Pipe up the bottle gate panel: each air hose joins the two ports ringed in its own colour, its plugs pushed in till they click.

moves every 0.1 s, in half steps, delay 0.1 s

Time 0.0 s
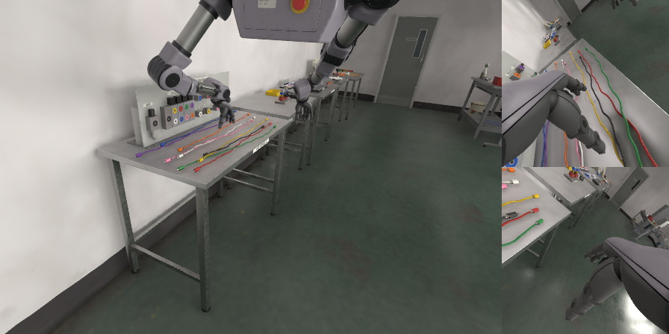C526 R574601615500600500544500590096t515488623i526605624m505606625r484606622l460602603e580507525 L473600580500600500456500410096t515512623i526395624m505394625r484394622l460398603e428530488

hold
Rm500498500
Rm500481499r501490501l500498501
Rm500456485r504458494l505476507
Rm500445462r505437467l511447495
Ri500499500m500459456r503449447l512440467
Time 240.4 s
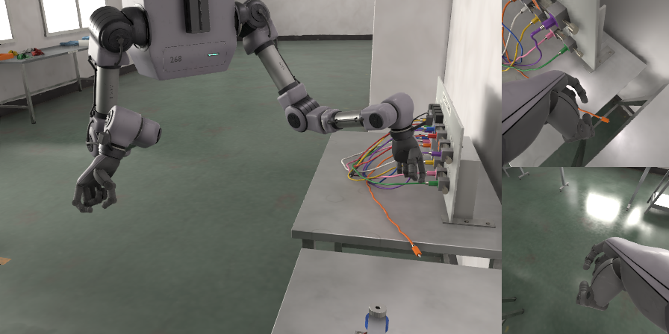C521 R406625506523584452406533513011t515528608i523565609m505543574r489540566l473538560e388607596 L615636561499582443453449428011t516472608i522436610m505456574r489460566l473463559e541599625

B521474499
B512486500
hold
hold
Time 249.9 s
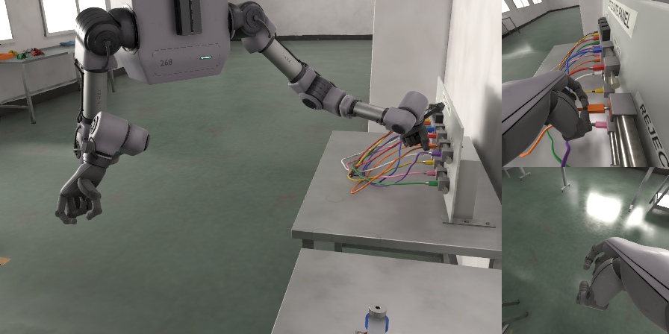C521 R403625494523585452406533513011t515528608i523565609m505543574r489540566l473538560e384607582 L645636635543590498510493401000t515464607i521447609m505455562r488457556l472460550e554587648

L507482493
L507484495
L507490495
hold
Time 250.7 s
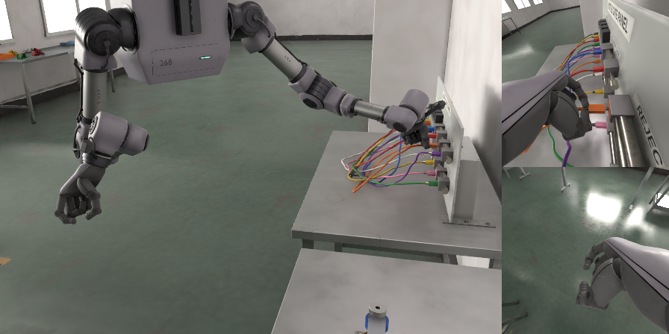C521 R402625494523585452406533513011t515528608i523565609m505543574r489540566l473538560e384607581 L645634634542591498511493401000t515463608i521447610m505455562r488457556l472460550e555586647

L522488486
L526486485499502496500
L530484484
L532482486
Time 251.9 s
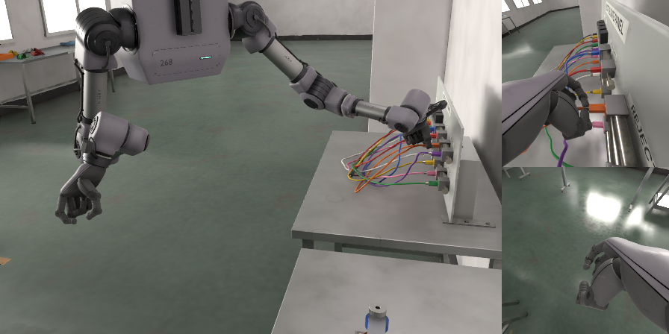C521 R403625494523585452406533513011t515528608i523565609m505543574r489540566l473538560e384607582 L646633633544590498510493401000t515462608i521446610m505455562r488457556l472460550e555587646

L493502503
hold
hold
L494502501t502490495i499510493m500500501l500500501
L496502501t501497498i500502497m500501505r500502504l500501504
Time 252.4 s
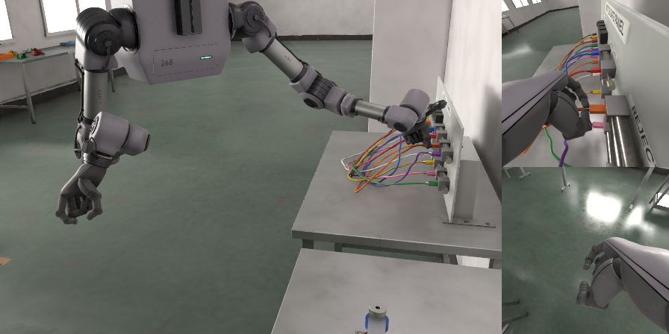C521 R403625494523584452407533513011t515528608i523565609m505543574r489540566l473538560e384607581 L646633634544590498510492401000t515463608i521447610m505455562r488457556l472460550e555586648

Lt501506500i501492499m500501506r500503507l501502507
L494500503t501508501i501489500m500502508r500501506l500501506
L489488504t500508500i501489500m500501507r500501506l500501505
L484472503t500505500i501495500m500500505
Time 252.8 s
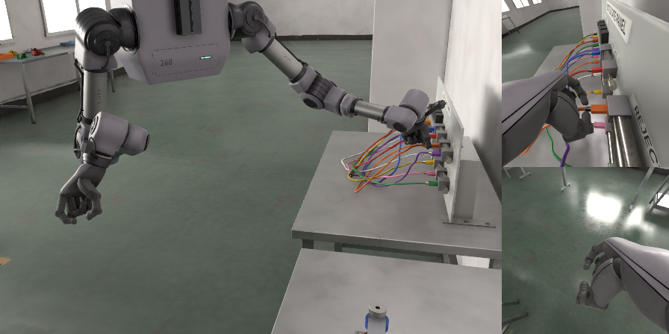C521 R403625494523585452406533513011t515528608i523565609m505543574r489540566l473538560e384607581 L645633634543590498510493401006t516469608i522438610m505457570r489459562l473462557e554586648

L474462503t500502500i500499500m500499503
L465460507r500500501
L448470514
L438484518t500499500
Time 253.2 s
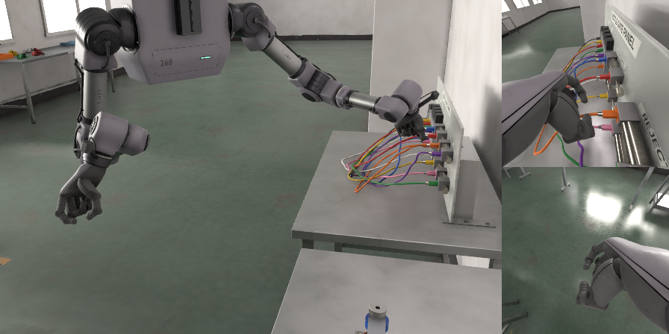C521 R403625494523585452406533513011t515528608i523565609m505543574r489540566l473538560e384607581 L639625635544590498510493401011t516472608i522436610m505456574r489460566l473462559e554583657

L463504511
L500516500
L513512493
hold
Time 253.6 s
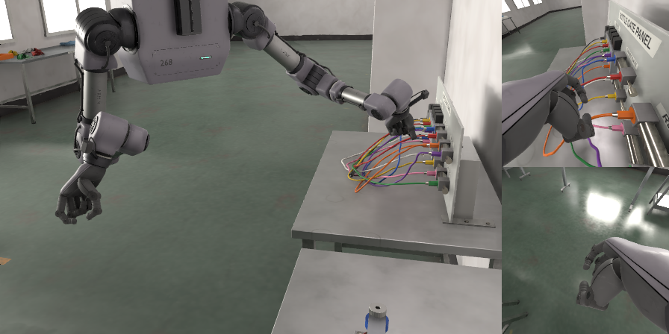C521 R403625494523584452406533513011t515528608i523565609m505543574r489540566l473538560e384607581 L633626636544590498510492401010t516471608i522436610m505456574r489460566l473462559e553579666

L500500502
hold
B500501500
B500505503
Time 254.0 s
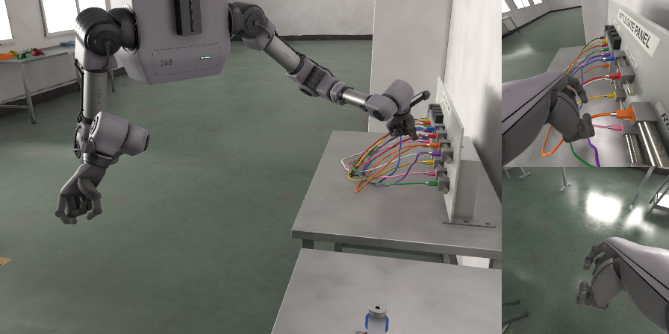C521 R403625494523584452406533513011t515528608i523565609m505543574r489540566l473538560e384607581 L634626636544590498510493401010t516471608i522436610m505456574r489460566l473462559e553580665

B499511509
B498520516
B498528522
B497537528
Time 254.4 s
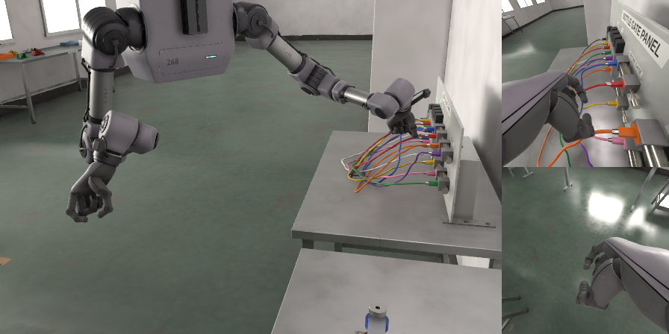C521 R411625497524585452406533510011t515528608i523565609m505543574r489540566l473538560e388607583 L637627646544590499513493401010t516471608i522436610m505456574r489460566l473462559e555580670

B497544533
B496550538
B495555543
B494561547
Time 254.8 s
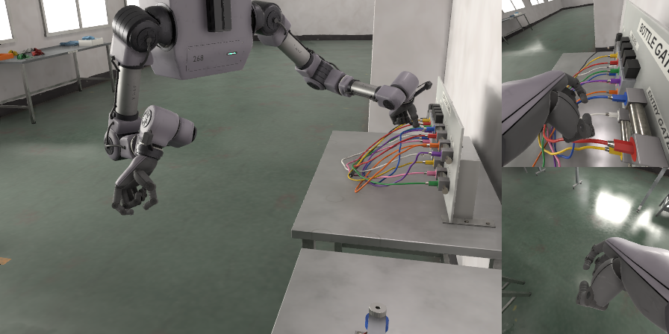C521 R437625506529585455406533500011t515528608i523565609m505543574r489540566l473538560e404607589 L647627678543590503523492403010t516471608i522436610m505456574r489460566l473462559e562580692

B493565550
B493567552
B493568553
B493569554
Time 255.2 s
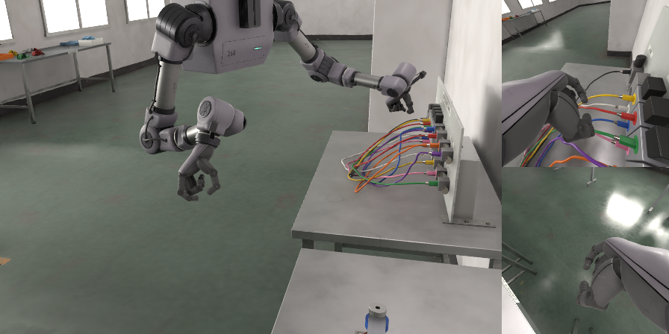C521 R474625526536585460407533486011t515528608i523565609m505543574r489540566l473538560e428607602 L654626728542590510538492408010t516471608i522436610m505456574r489460566l473462559e568580728

B493571555
B493570554
B493567552
B493565550
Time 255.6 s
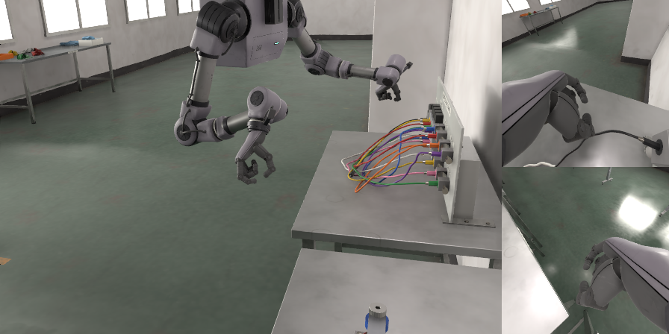C521 R509625552542585467410533471011t515528608i523565609m505543574r489540566l473538560e451607620 L654626781540590517552492415010t516471608i522436610m505456574r489460566l473462559e569580767

B494561547
B495556543
B495552541
B496547536
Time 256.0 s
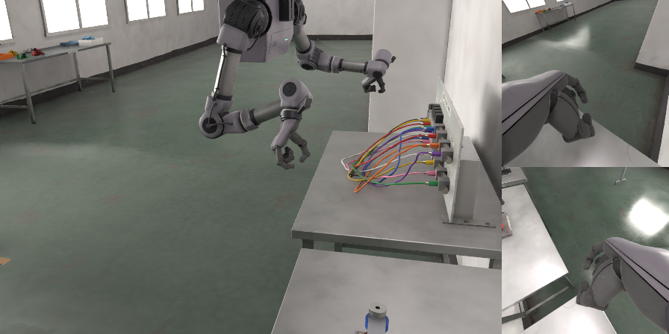C521 R535625578546585472415533459011t515528608i523565609m505543574r489540566l473538560e469607638 L647627826538590522564492423010t516471608i522436610m505456574r489460566l473462559e565580801

B497539530
B498531524
B498523518
B499515512
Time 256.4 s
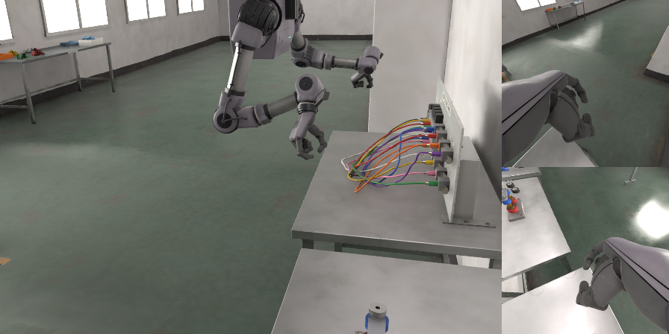C521 R549625597548585477419533452011t515528608i523565609m505543574r489540566l473538560e479607652 L639626853535590525570492429010t516471608i522436610m505456574r489460566l473462559e559580823

B500507506
hold
hold
hold
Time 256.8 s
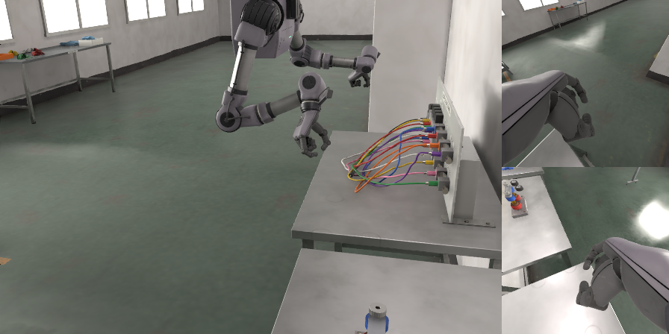C521 R552625600548584477420533450011t515528608i523565609m505543574r489540566l473538560e481607655 L638626857535590526571492430010t516471608i522436610m505456574r489460566l473462559e557580827

hold
hold
hold
L499504486500508500500
L496508468500516500500
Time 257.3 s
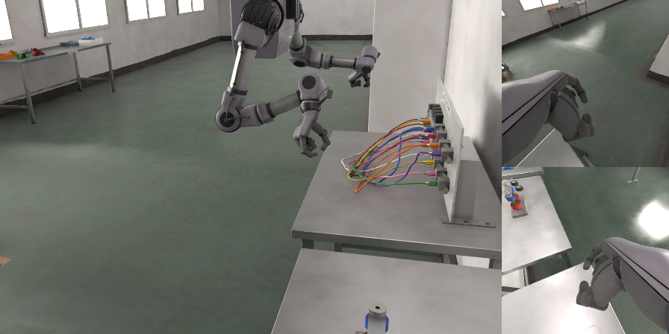C521 R552625600548584477420533450011t515528608i523565609m505543574r489540566l473538560e481607655 L638626857535590526571493430010t516471608i522436610m505456574r489460566l473462559e557580827

L493514444498528502500
L492518426499542504500
L492518418499550504500
L493516420499552504500
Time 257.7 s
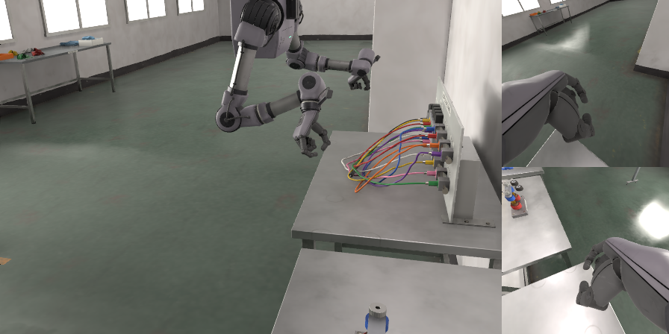C521 R552625600548584477420533450011t515528608i523565609m505543574r489540566l473538560e481607655 L637629846538591518555493417010t516471608i522436610m505456574r489460566l473462559e551583826

L493512424498554502500
L494512428498554502500
L495512430499554504500
L496512429501554504500
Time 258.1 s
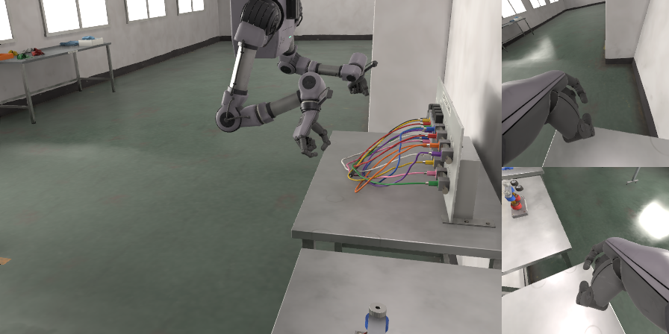C521 R552625600548585477420533450011t515528608i523565609m505543574r489540566l473538560e481607655 L635632829539592502519494402010t516471608i522436610m505456574r489460566l473462559e542587823

L497510431501552504500
L495510434501552504500
L498510435500554502500
L498512435500554502500
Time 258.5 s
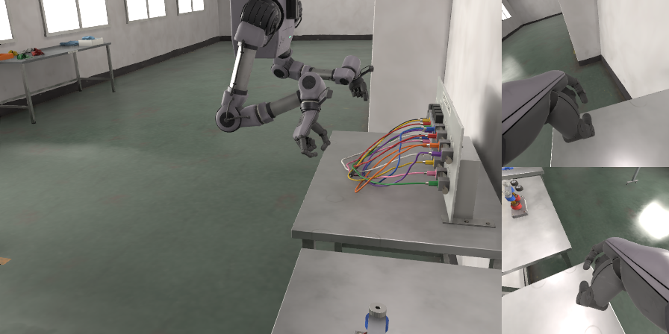C521 R552625600548585477420533450011t515528608i523565609m505543574r489540566l473538560e481607655 L634634813534593488480495402010t516471608i522436610m505456574r489460566l473462559e534591819

L498510437502554502500
L496510438502552502500
L496510436502554502500
L498512435503552504500
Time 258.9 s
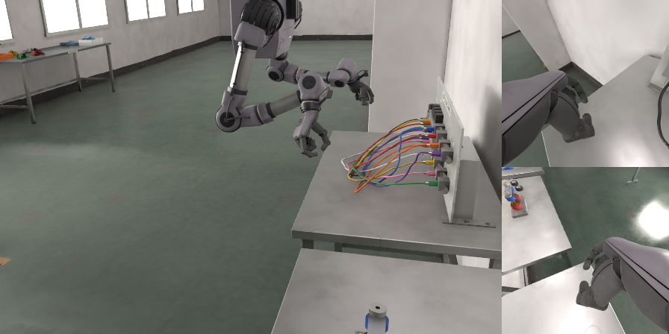C521 R552625600548584477420533450011t515528608i523565609m505543574r489540566l473538560e481607655 L633637799525594478443496418010t516471608i522436610m505456574r489460566l473462559e529594815

L498514437504552501500
L498514435504552501500
L498514435504554501500
L499516433502554502500
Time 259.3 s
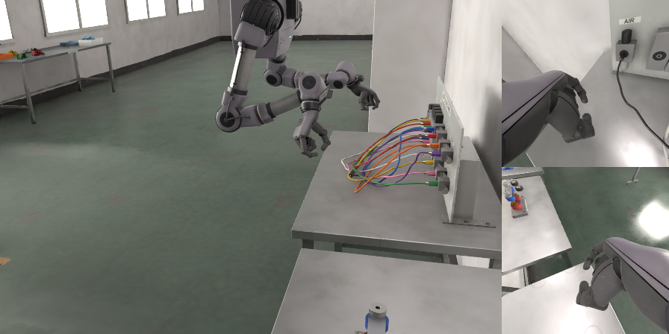C521 R552625600548585477420533450011t515528608i523565609m505543574r489540566l473538560e481607655 L632640785514595474416497446010t516471608i522436610m505456574r489460566l473462559e526598808

L497518431502554500500
L496520429504552499500
L496524429504552499500
L496528427504554499500
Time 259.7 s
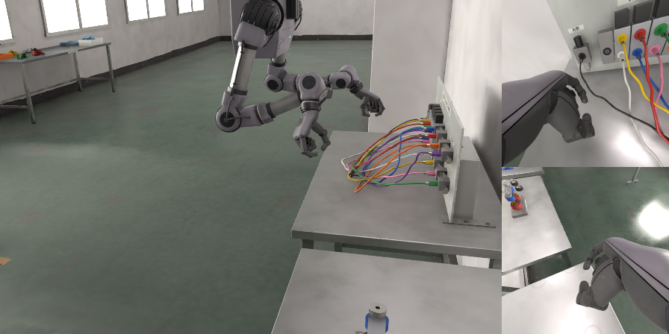C521 R552625600548585477420533450011t515528608i523565609m505543574r489540566l473538560e481607655 L631644770503596473401498483010t516471608i522436610m505456574r489460566l473462559e527603799

L496534427504554499500
L496540425504552499500
L497544431504546497500
L497546442504540497500
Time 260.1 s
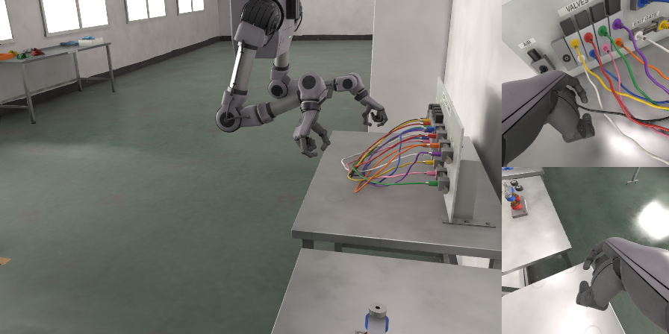C521 R552625600548584477420533450011t515528608i523565609m505543574r489540566l473538560e481607655 L630651754493597477402498522010t516471608i522436610m505456574r489460566l473462559e530608786

L496536460502528498500
L498524478500518498500
L500512490
L500504498
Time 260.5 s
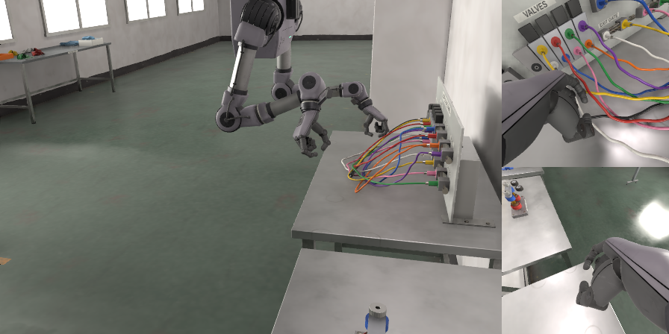C521 R552625600548584477420533450011t515528608i523565609m505543574r489540566l473538560e481607655 L630659744490598480410500543010t516471608i522436610m505456574r489460566l473462559e533610777

hold
hold
L500512500
L501526496
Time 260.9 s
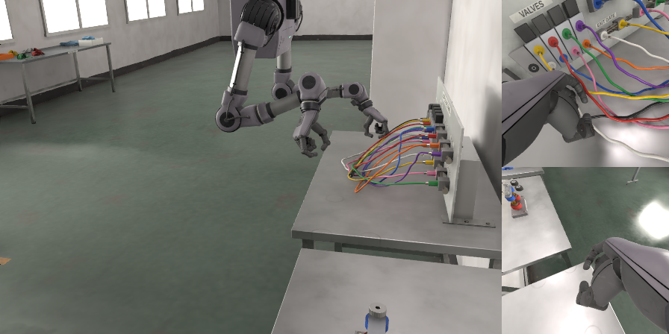C521 R552625600548585477420533450011t515528608i523565609m505543574r489540566l473538560e481607655 L630660744490598480410500544010t516471608i522436610m505456574r489460566l473462559e534611777

L498540492
L496552491
L497550494
L499538496
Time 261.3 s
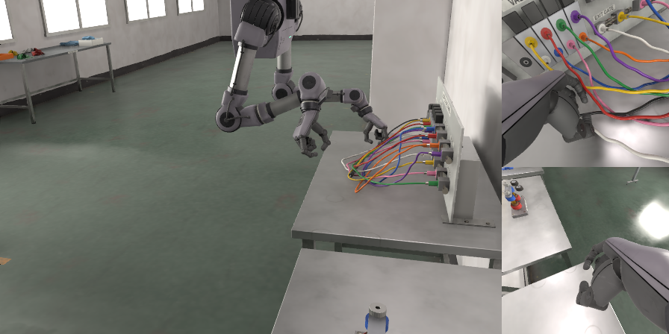C521 R552625600548584477420533450011t515528608i523565609m505543574r489540566l473538560e481607655 L629668743490598480410500544010t516471608i522436610m505456574r489460566l473462559e534611774

L500518498502500500500
hold
L500500500
hold
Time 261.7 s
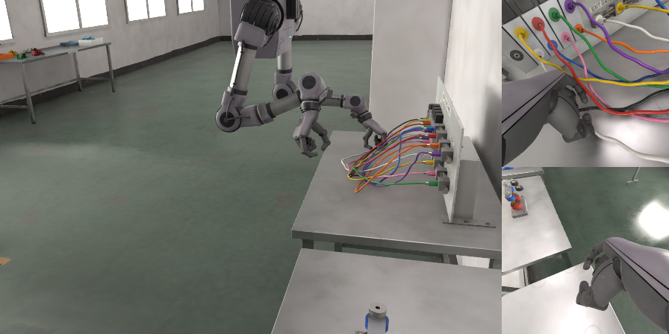C521 R552625600548584477420533450011t515528608i523565609m505543574r489540566l473538560e481607655 L629673742490598481410499544010t516471608i522436610m505456574r489460566l473462559e534611773

hold
hold
hold
L500500498
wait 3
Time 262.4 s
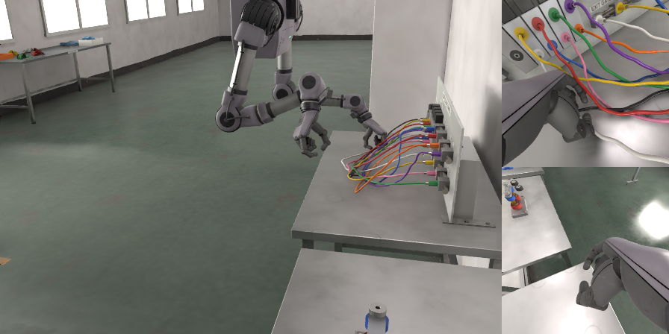C521 R552625600548584477420533450011t515528608i523565609m505543574r489540566l473538560e481607655 L629673742490598481410499544010t516471608i522436610m505456574r489460566l473462559e534611773

Lt500499500i500502500
Lt500496500i500505500
hold
Lt500496500i500505500
Li500505500
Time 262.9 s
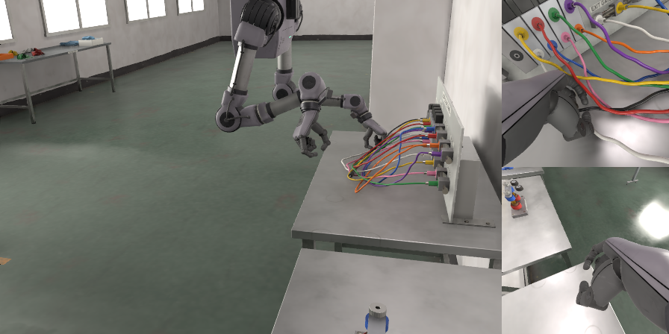C521 R552625600548584477420533450011t515528608i523565609m505543574r489540566l473538560e481607655 L629673742490598481410499544005t516468608i522440610m505456574r489460566l473462559e534611772

Lt500498500i500505500
Lt500497500i500505500
Lt500497500i500505500
Lt500496500i500505500
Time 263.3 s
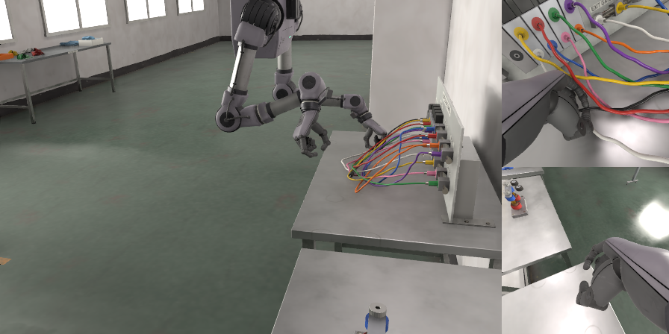C521 R552625600548584477420533450011t515528608i523565609m505543574r489540566l473538560e481607655 L629673742490598481410499544000t516465609i521446610m505456574r489460566l473462559e534611772

Lt500495500i500505499
Li500506498
Lt500495497i499506496m500500499
Lt501487492i499513490m500500497r500500498l500500498
Lt503479487i499519484r500500497
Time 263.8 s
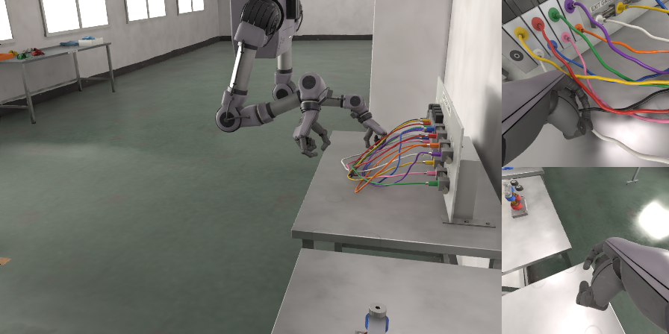C521 R552625600548584477420533450011t515528608i523565609m505543574r489540566l473538560e481607655 L629673742490598481410499544000t516464609i521448611m505456574r489460566l473462559e534611772

Lt503478487i498520484m500500497l500500497
Lm500500497r500500497
L500498500m500500497r500500497l500500498
L500488502m500500497l500500498
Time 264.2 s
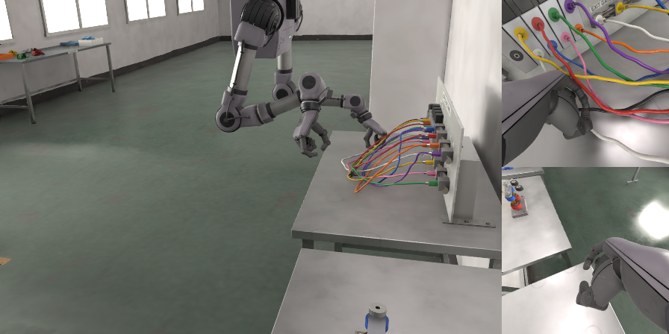C521 R552625600548584477420533450011t515528608i523565609m505543574r489540566l473538560e481607655 L629673742490598481410499544000t516462608i521449609m505456570r489460562l473462556e534611772

L499478504m500500497r500500497l500500498
L497468517m500500497l500499498
L498464531m500500497r500499497l500499498
L498466553500502500500m500500497l500499498
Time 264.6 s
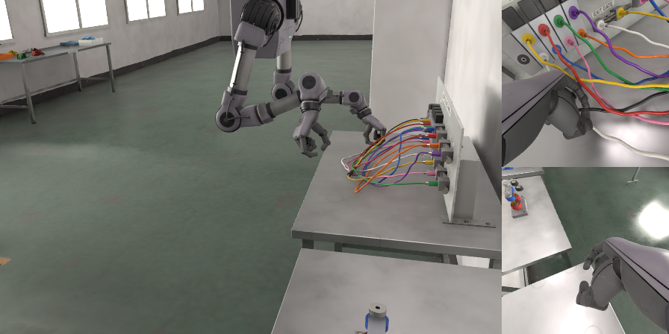C521 R552625600548584477420533450011t515528608i523565609m505543574r489540566l473538560e481607655 L629667744490598481410499544000t516462608i521449609m505456566r489460559l473462554e533611775

L496474566500504500500l500499498
L499486547m500499498r500499499
L499496516l500499499
Lr500499499
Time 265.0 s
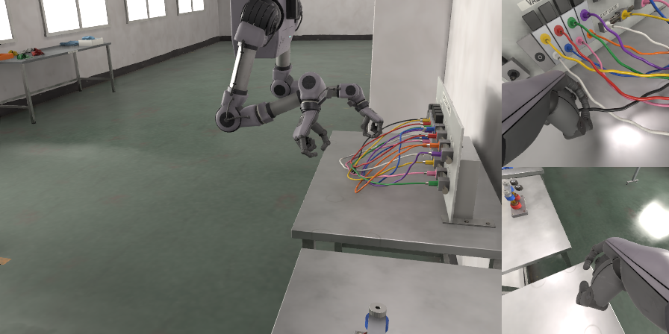C521 R552625600549585478420533450011t515528608i523565609m505543574r489540566l473538560e481607655 L628663755490598482411499546000t516462608i521449609m505456563r488458557l472461551e533608789

Lr500499499
hold
L501500506
L503498534500506500500
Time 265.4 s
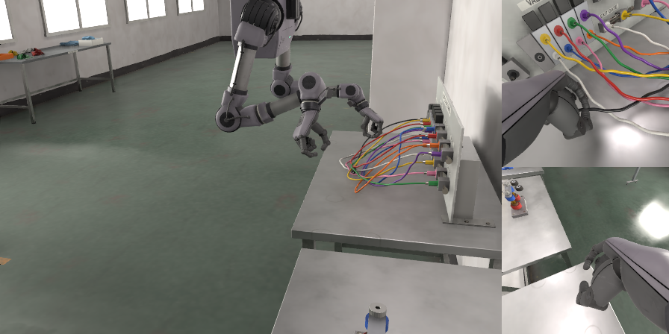C521 R552625600548585477420533450011t515528608i523565609m505543574r489540566l473538560e481607655 L628663755490598481411499546000t516462608i521449609m505455563r488457556l472460551e533608789

L503496567500510502500
L504498585500512500500
L507502586500514500500
L508504582500516500500
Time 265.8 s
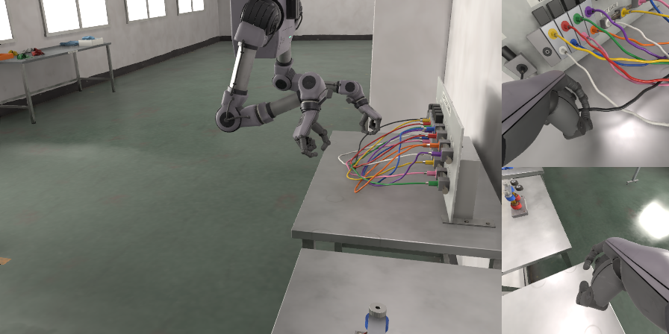C521 R552625600549585478420533450011t515528608i523565609m505543574r489540566l473538560e481607655 L629663769488598482415499552000t516462608i521449609m505455563r488457556l472460551e536602803

L514506581500516500500
L516508581500514500500
L520508582500512500500
L523508579500512500500
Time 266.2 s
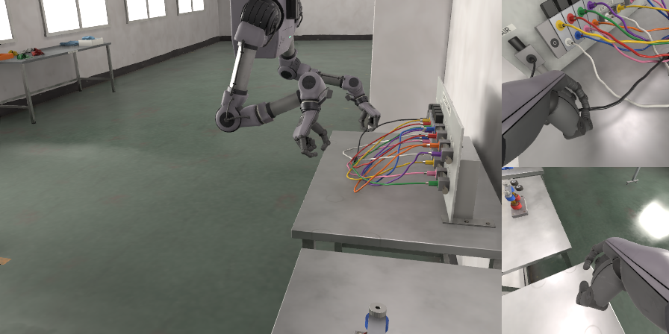C521 R552625600549585478420533450011t515528608i523565609m505543574r489540566l473538560e481607655 L631664786486598484421499561000t516462608i521449609m505455563r488457556l472460551e543592818

L525510577500510500500
L529510574500506500500
L533514573
L538516572
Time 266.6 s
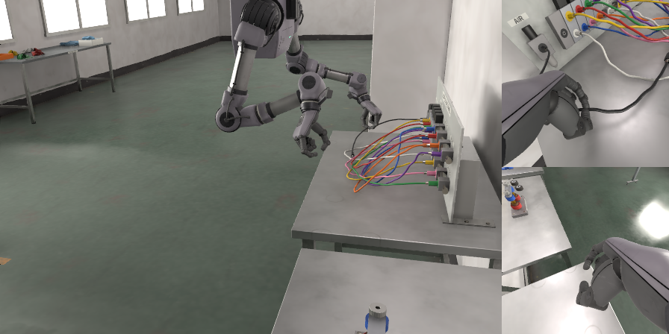C521 R552625600549585477420533450011t515528608i523565609m505543574r489540566l473538560e481607655 L637666803485598484425499566000t516462608i521449609m505455563r488457556l472460551e552587822

L541516565
L539514556
L535512546
L527510533
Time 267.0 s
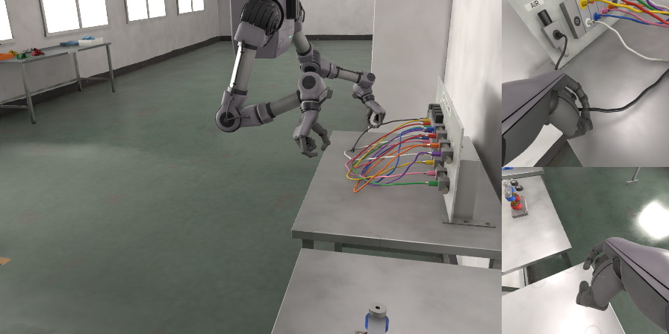C521 R552625600549584477420533450011t515528608i523565609m505543574r489540566l473538560e481607655 L645670816485598484425500566000t516462608i521449609m505455563r488457556l472460551e567586817

L519510523
L511506512
hold
hold
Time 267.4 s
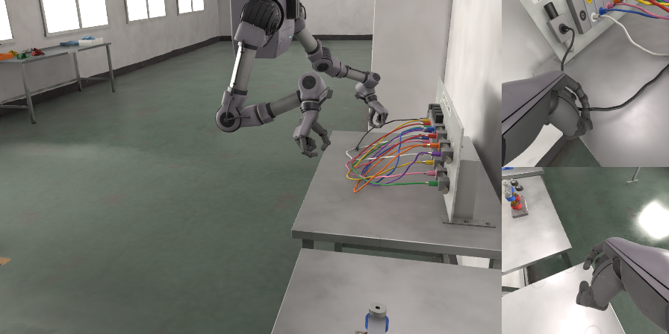C521 R552625600549584477420533450011t515528608i523565609m505543574r489540566l473538560e481607655 L649671820485598484425499566000t516462608i521449609m505455563r488457556l472460551e580583811

hold
hold
Lt503480488i499519486
Lt501489495i499509494m500501503r500501502l500501502
Lt499510504i501487504m500501506r500501505l501502505
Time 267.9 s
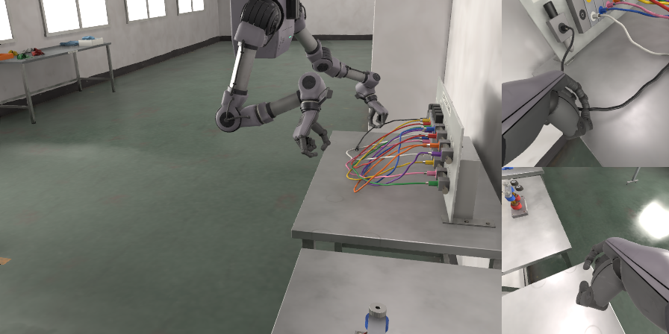C521 R552625600548585477420533450011t515528608i523565609m505543574r489540566l473538560e481607655 L649671820485598484425499566000t516463608i521449609m505455563r488457556l472460551e580584811

Lt499524506i502471506m500502508r500502509l501502506
Lt500526506i503468506m500501508r500502508l500501505
Lt500519502m500500506r500501505l500500504
Lt500508500i501493500
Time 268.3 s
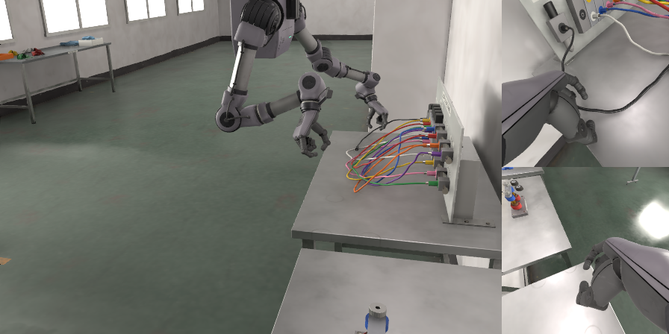C521 R552625600548584477420533450011t515528608i523565609m505543574r489540566l473538560e481607655 L649671820485598484425499566031t515485615i524420616m505457572r489460565l473462558e580584811

Lt500502500r500500501
Li500501500
hold
hold
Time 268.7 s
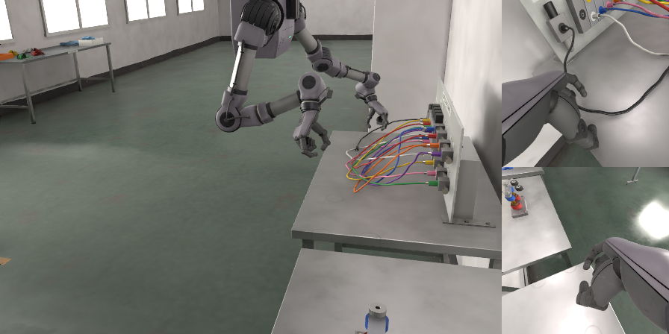C521 R552625600548584477420533450011t515528608i523565609m505543574r489540566l473538560e481607655 L649671820485598484425499566037t515489614i524417616m505457574r489460566l473462559e580584811

L504492499
L507482495
L511466492
L511454492
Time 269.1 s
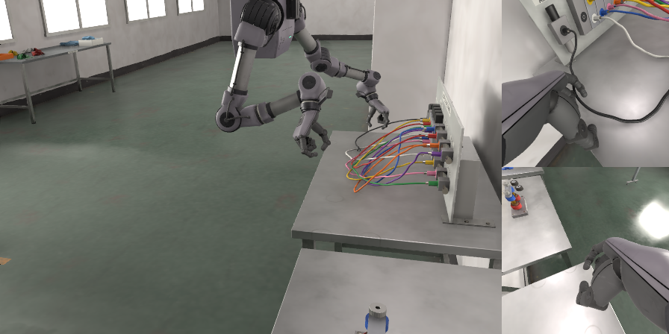C521 R552625600549584477420533450011t515528608i523565609m505543574r489540566l473538560e481607655 L650668820485598484425499566037t515489615i524418616m505457574r489460566l473462559e578584812

L509446494
L505448495
L502460498
L500474498
